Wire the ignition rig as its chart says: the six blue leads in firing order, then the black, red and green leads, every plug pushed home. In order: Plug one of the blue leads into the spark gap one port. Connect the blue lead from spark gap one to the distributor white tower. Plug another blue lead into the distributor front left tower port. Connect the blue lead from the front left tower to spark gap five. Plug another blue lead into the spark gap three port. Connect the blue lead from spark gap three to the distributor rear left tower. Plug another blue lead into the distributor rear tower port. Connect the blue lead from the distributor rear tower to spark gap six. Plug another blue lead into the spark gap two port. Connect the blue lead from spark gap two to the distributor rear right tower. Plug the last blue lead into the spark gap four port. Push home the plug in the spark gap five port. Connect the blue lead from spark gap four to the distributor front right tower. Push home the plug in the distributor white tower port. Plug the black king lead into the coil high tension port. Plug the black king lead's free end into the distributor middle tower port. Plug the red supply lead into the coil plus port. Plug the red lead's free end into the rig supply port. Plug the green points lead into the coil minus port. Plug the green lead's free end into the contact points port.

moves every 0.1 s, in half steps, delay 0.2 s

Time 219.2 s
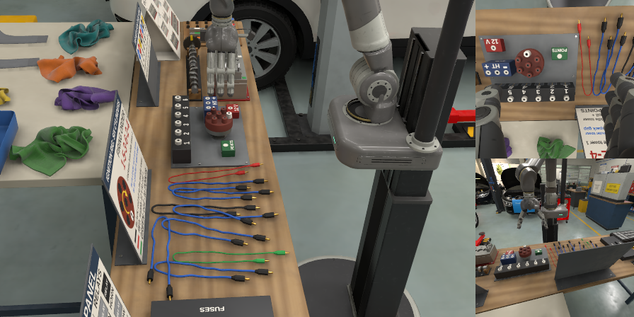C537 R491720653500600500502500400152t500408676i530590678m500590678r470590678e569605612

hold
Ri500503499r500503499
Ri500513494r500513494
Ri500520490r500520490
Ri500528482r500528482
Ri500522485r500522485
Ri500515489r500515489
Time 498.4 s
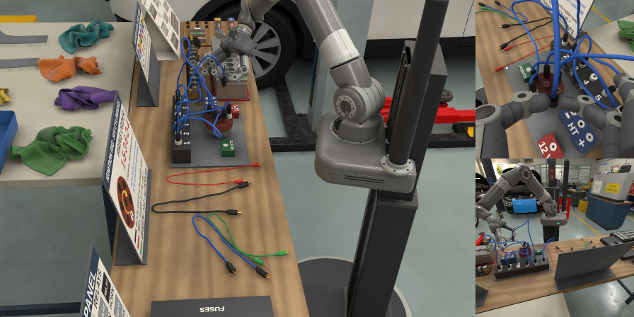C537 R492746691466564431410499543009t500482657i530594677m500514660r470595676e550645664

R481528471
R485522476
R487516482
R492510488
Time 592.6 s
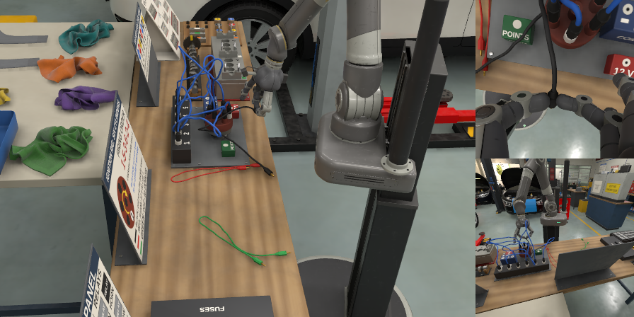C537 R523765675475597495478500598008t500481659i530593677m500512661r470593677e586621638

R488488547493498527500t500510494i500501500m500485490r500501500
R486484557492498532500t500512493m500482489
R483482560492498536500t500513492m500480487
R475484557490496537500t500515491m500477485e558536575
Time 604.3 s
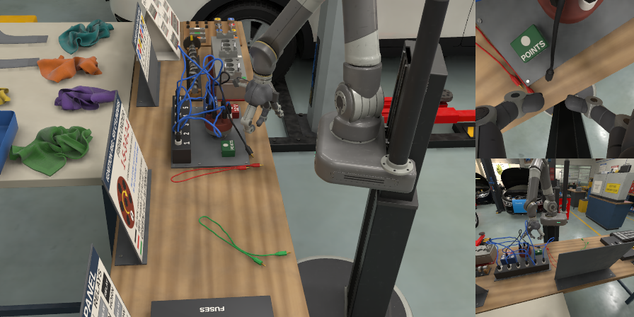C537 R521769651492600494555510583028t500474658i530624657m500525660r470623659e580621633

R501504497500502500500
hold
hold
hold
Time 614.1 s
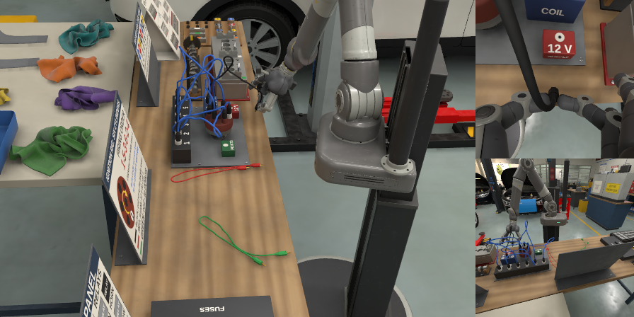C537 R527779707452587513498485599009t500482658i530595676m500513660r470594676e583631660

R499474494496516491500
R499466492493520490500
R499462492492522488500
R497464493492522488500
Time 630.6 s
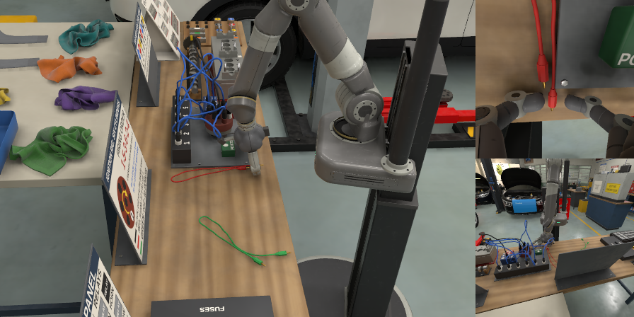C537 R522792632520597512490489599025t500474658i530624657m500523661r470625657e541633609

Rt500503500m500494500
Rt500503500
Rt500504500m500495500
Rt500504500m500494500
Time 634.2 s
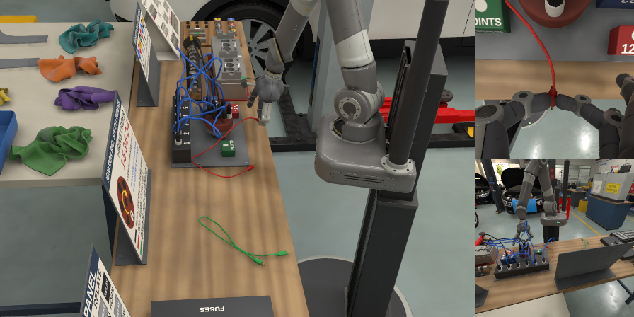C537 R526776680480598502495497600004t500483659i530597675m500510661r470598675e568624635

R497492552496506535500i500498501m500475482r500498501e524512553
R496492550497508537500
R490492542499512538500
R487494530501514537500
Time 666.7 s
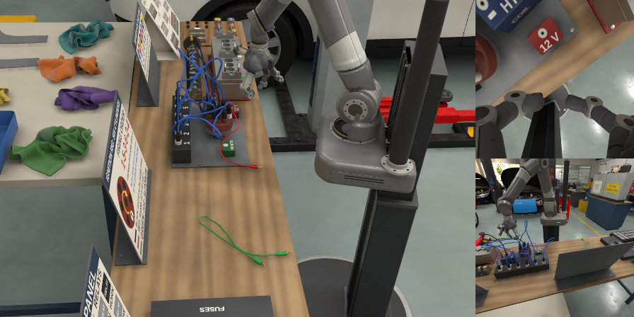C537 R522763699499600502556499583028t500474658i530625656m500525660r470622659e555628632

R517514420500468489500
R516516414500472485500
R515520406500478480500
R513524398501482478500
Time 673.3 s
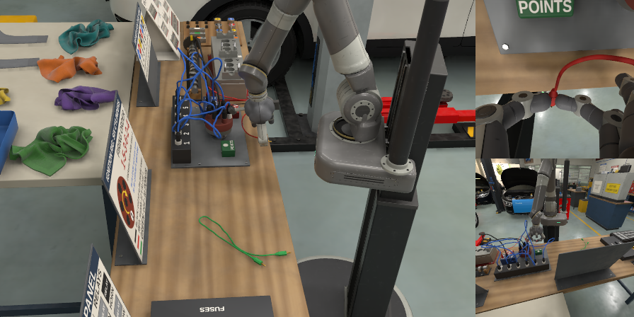C537 R529779656513599507498493600005t500483658i530597675m500511661r470602673e556625618

R498492569498500529500m500478486r500499500e528496542
R500492564498502529500e528498542
R498492560497504528500t500515491m500477485r500499501e526500543
R498492558497504528500t500516490i500499501m500476484r500498501e520504546
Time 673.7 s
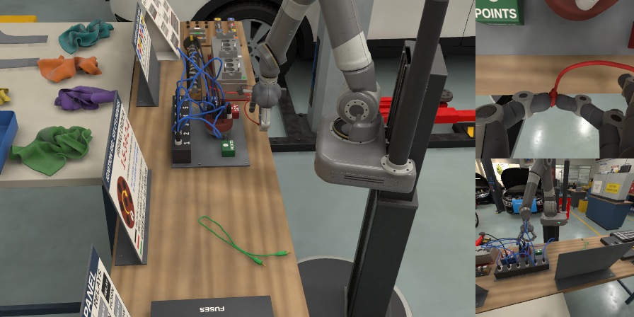C537 R528777673492600503496497600005t500483659i530600674m500511661r470601673e562624627

R498492558496502530500e514506546
R496492559498504534500t500517489i500497501m500475482r500497501e514510551
R493492558498506534500
R490492551498510536500i500497501m500473482r500498501
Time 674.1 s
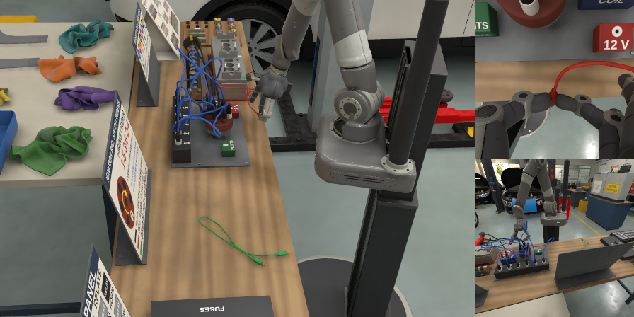C537 R527775686472596501498499600004t500483659i530599674m500511661r470599674e566625637

R485492540499512538500
R483492530503516536500
R482494523503518536500t500518489i500499501m500474481r500498501
R480494520505518535500
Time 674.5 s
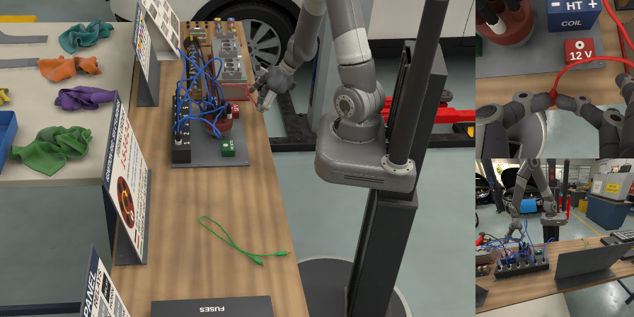C537 R525773697448586503505500600004t500483659i530596675m500510661r470597675e569628648

R480494520505518535500
R478494519507518534500
R472494517508518532500
R465498514507520530500
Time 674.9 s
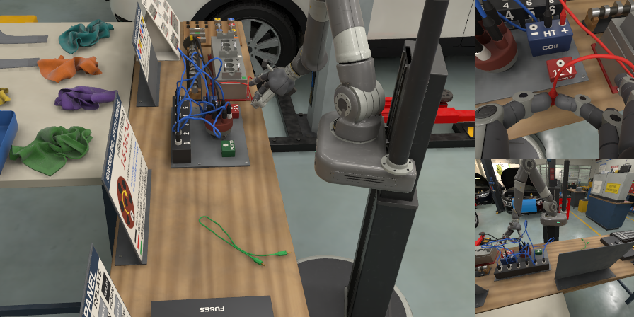C537 R521772703430570513519500598004t500483660i530595676m500510661r470595676e571632657

R457500511508522527500
R451502509509522525500
R450506507509520520500
R456510504508518514500
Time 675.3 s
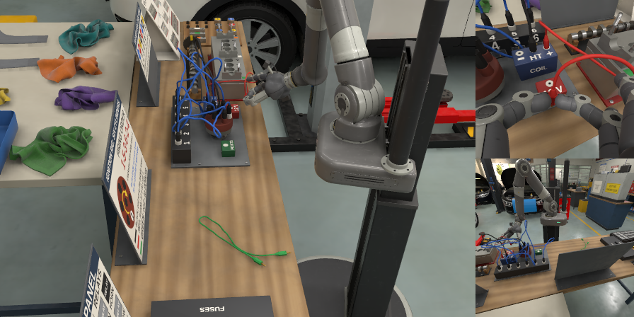C537 R514771707420552529534500594004t500483660i530595676m500510661r470595676e567638666

R461512502509514509500
R469512499507510506500i500499500m500473481
R473512499506506504500t500516490i500498501m500476484r500499501
R482510499505504502500t500513492i500496502m500481488r500496502
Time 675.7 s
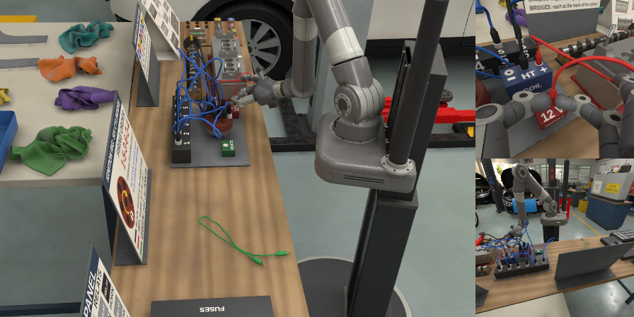C537 R505772709420542543546498589004t500483660i530595676m500510661r470595676e558645670

R491506500t500510494m500485492
R496502500i500499500r500498500
Ri500501499m500485491r500501499
hold
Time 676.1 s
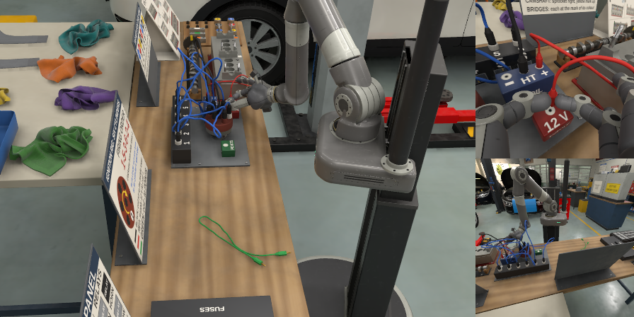C537 R501774710421539547549495587004t500483660i530592678m500510661r470592678e553649671

hold
R501502497501500506500
R501506497502500510500
R502510499501500508500t500511493i500501500m500484490r500502500
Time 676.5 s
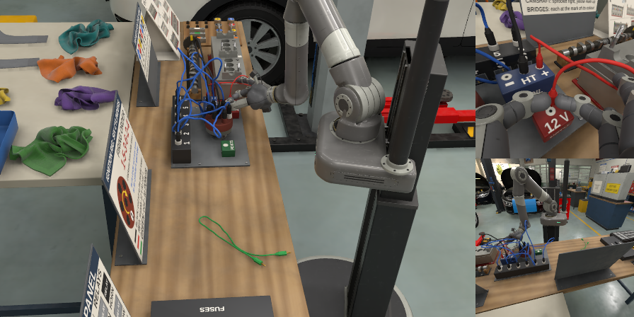C537 R500774709420538547549496587004t500483660i530593677m500510662r470593677e553649671

R501508502t500510494m500485491r500501500
R500506500
R500506500
R502508499
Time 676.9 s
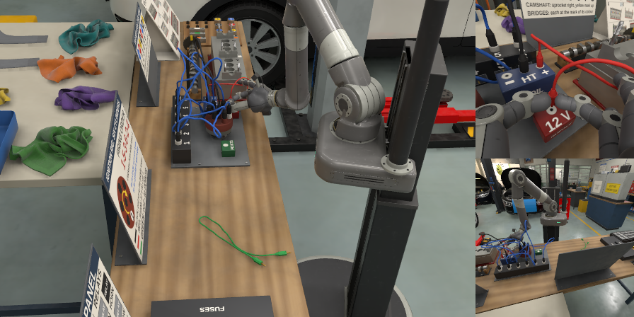C537 R500776709419534547549497587004t500483660i530594677m500510662r470594677e552654675

R502508499e504508509
R500508500
R500508500
R500510500t500512493m500483489r500501499
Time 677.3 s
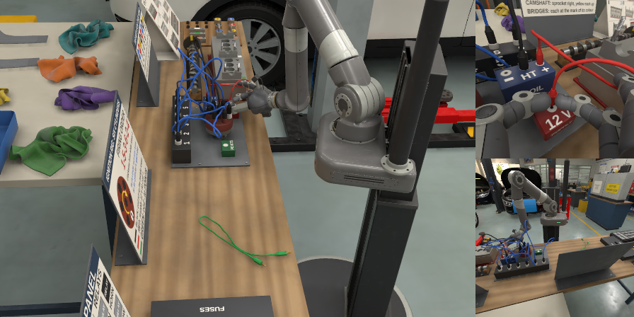C537 R501778709419534547549497587004t500483660i530594677m500510662r470594677e552655677

R498508501t500513492m500480488
R498508501t500515491m500478486
Rt500516490m500476484
Rt500519488m500473481
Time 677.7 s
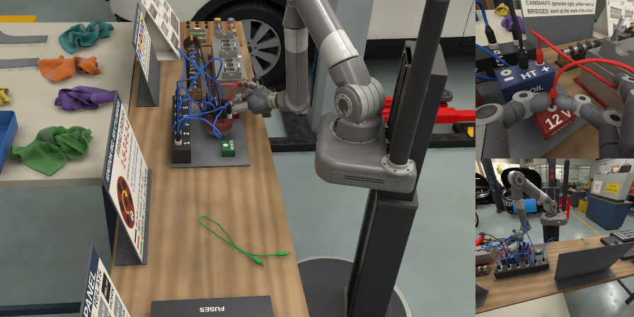C537 R501778709418534547549497587004t500483660i530594677m500510662r470594676e552656677

R498502501
R498496501
R500494500
R504496498t500517488m500474482r500499501
R504502498t500514491i500498501m500479487r500497502
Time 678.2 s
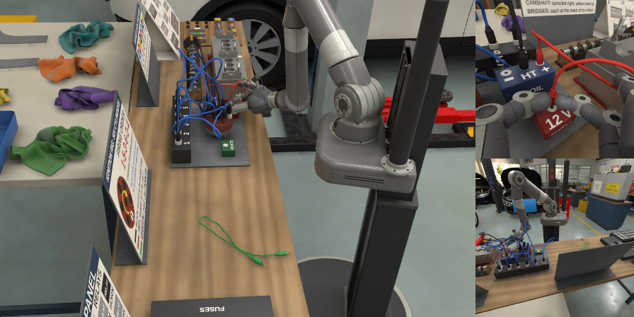C537 R501777709419534547549498587004t500483660i530594677m500510662r470595676e552655677

R500506500t500511494i500496501m500484491r500496502
R500508500t500510494i500498501m500485491r500498501
R500508500i500501500
Rt500511493m500484490r500502499
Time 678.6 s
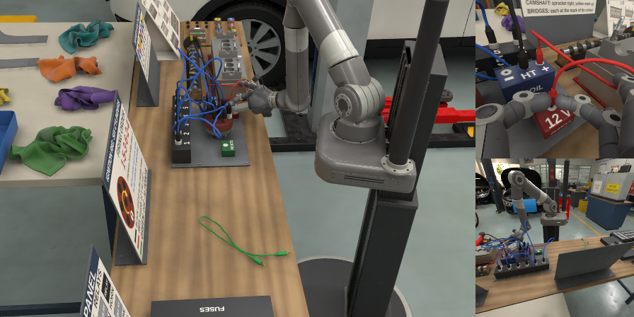C537 R501778709419534547549497587004t500483660i530593677m500510662r470593677e552655677

Rt500513492i500502499m500481488
Rt500514491m500479486r500502499
Rt500516490m500477484
R500504500t500518488m500473481
R500508500m500472480
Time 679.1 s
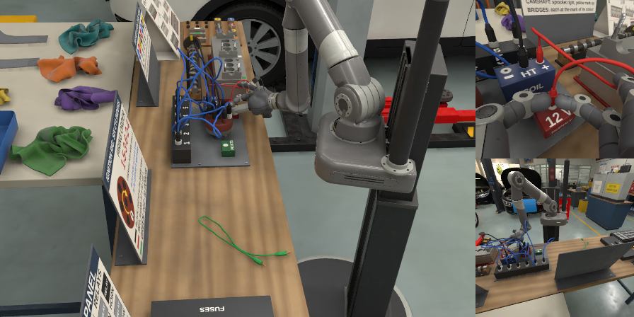C537 R501778709418534547549497587004t500483660i530594677m500510662r470594677e552656677

R500514500
R500516500t500519487
R500516500
R500518500
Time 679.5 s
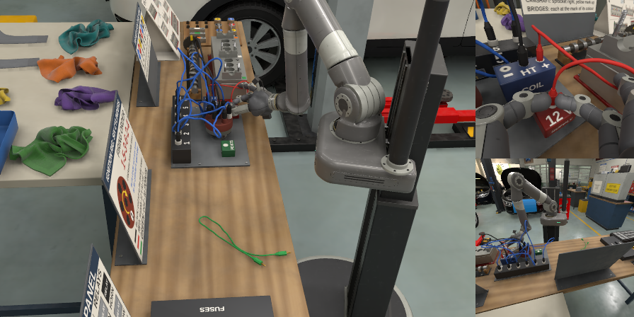C537 R501780709418534547549498587004t500483660i530594677m500510662r470594677e551657678

R500522500
hold
hold
R502510499
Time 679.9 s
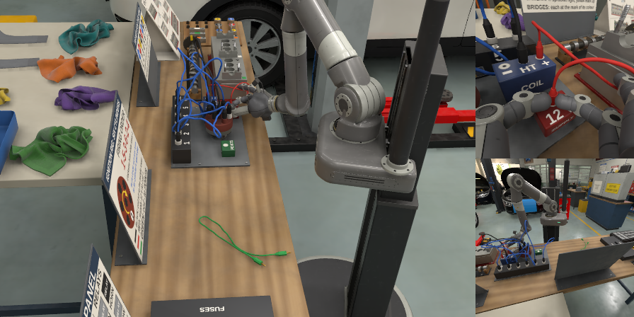C537 R501781709418533547549498587004t500483660i530594677m500510662r470594677e550659679

R502508499
R502506499
R502502499
hold
hold
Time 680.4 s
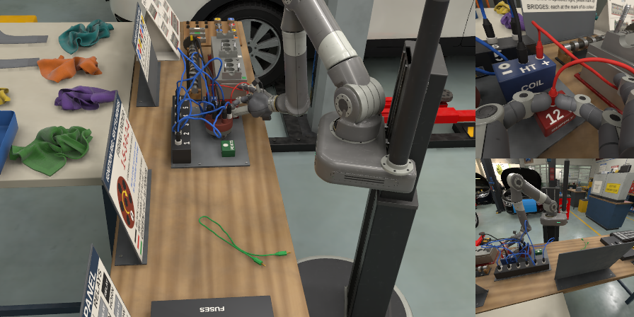C537 R501781709418534547549498587004t500483660i530594677m500510662r470594677e550659679

Rt500517489i500503498m500476483r500504498
Rt500507493i500515492m500489490r500515492
Rt500496498i500522488m500506497r500517491
Rt500492499i500519488m500512498r500522486
Rt500491500i500516489m500514499r500519487
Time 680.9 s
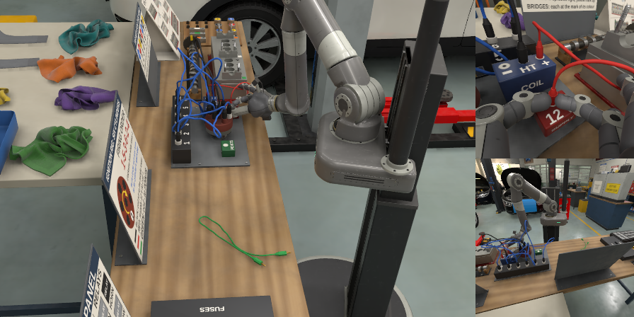C537 R501781709418534547549498587004t500483659i530602673m500510661r470602673e550659679

Rt500494500i500507494m500510501r500514489
Ri500507494m500504501
hold
Ri500505496
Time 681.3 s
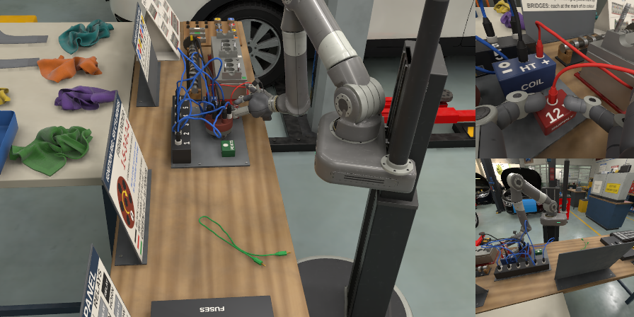C537 R501781709419534547549497587024t500475658i530618663m500523660r470623659e550659679

Rm500499500
R502500499i500505496
R504498498i500505496
R511494495
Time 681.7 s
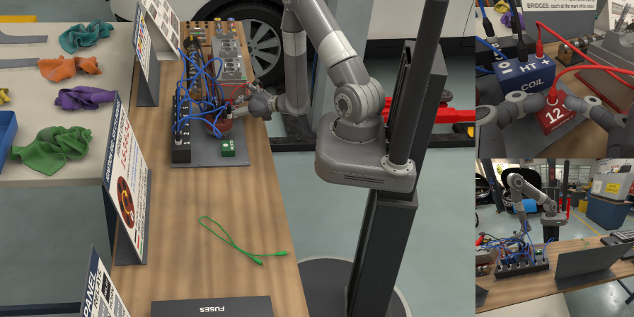C537 R501781709419534547549497587025t500475658i530621661m500523660r470624657e550659679

R517490490
R523486488499496498500
R528482485496490495500i500502498
R533478485494482492500
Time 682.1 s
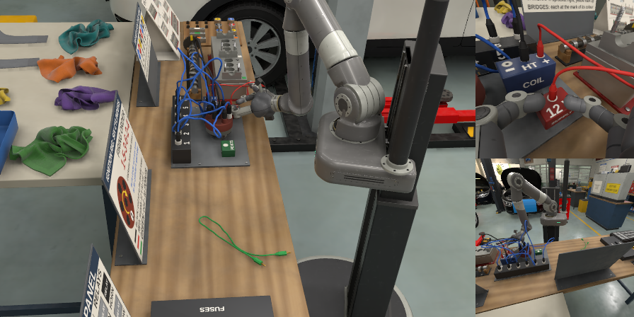C537 R504780707419534547549497587024t500475658i530623659m500522660r470624657e551658679

R536474484493476490500i500503497e552448479
R536476482491474484500i500504496e552440464
R534478483490474478500i500505495e540436447
R530482484490476472500e530438436
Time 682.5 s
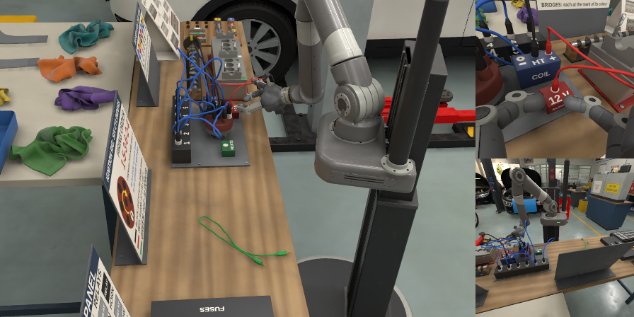C537 R511775704416542533536498593024t500475658i530622659m500522660r470625657e559649675

R526484484491480469500i500506494
R524486485492482468500i500506493
R524486485494482468500i500506493
R521486484493482466500i500504494
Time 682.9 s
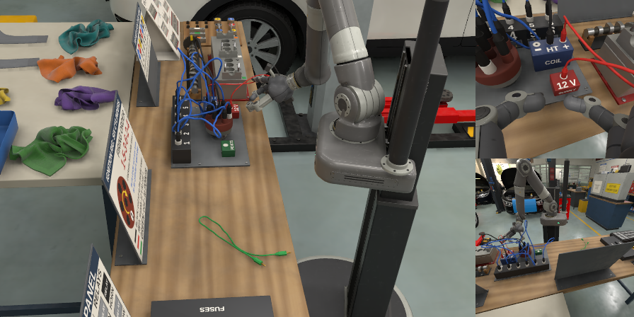C537 R518771699422560516520500598024t500475658i530624658m500522660r470625657e567636663

R520488480493484466500i500504494
R516490477495486465500i500503497
R511492471497488464500i500501499
R508494468499490463500
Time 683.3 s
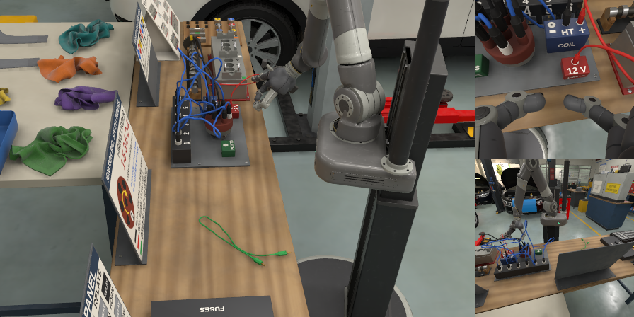C537 R523769695437578504508501600024t500475658i530624658m500522660r470625657e570628649

R508494468501490462500
R507494471501490462500i500503497
R505496472500490465500
R503498477500492471500
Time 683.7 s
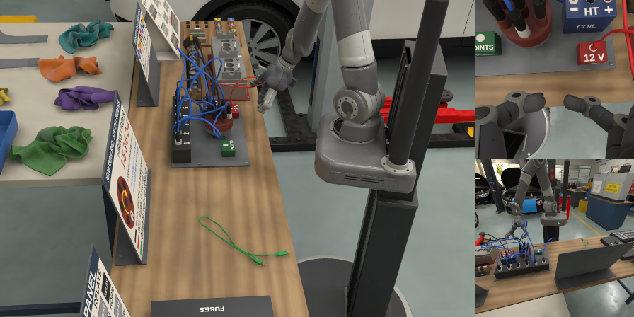C537 R526768688460591500501500600024t500475658i530622659m500522660r470625657e572623637

R502498484502494479500
R500498491501496487500
hold
R499500498
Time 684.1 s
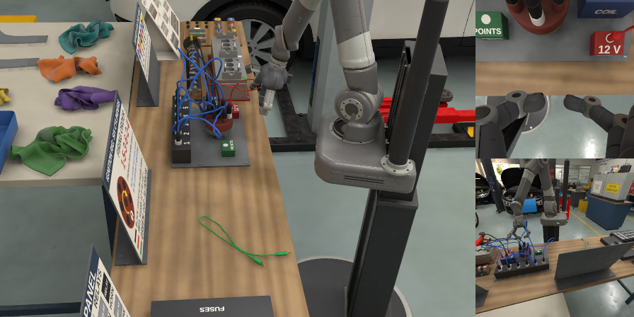C537 R527768684477597499496500600024t500475658i530622659m500522660r470625657e571622630

hold
hold
R499496494
R501490487
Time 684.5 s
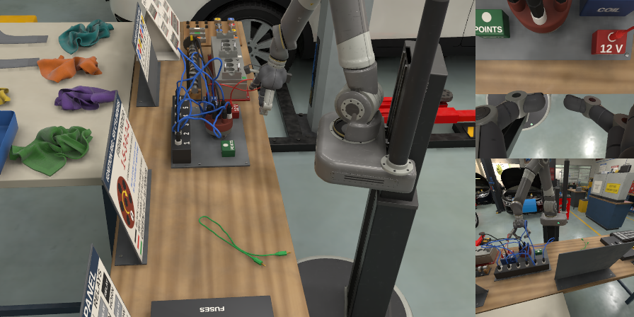C537 R527768683478598499496500600024t500475658i530622659m500522660r470625657e570622630

R501482473
R501474462
R500468456500498500500
R501468453
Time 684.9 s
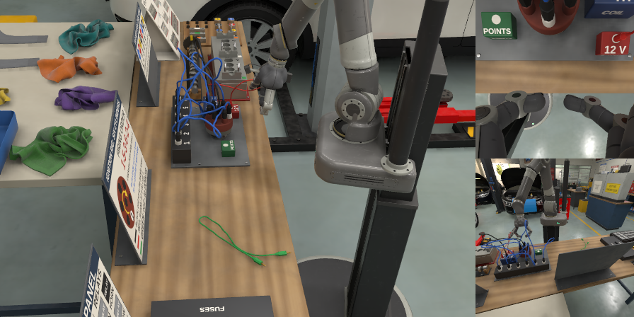C537 R527765679478598499496500600024t500475658i530622659m500522660r470625657e573621627

R502468455i500504496
R500472461500498500500
R500480471
R501488482
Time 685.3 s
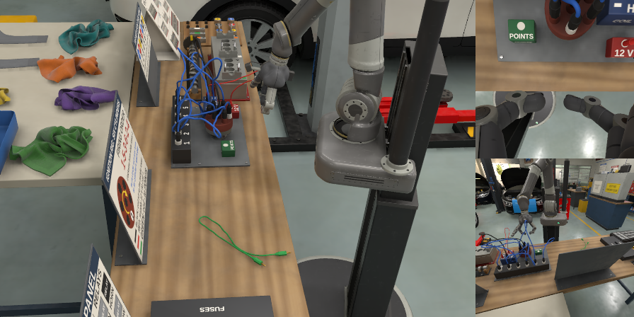C537 R528757669478598499495500600024t500475658i530622659m500522660r470625657e586618620

R499494492
hold
hold
hold
